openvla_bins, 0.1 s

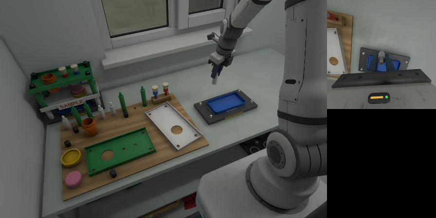R 241 -160 909, -6 63 78, 78 -46 43, 21. Base. Camera 674, -5 -72 -69

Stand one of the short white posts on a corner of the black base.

147 128 133 128 134 136 25 128 128 128
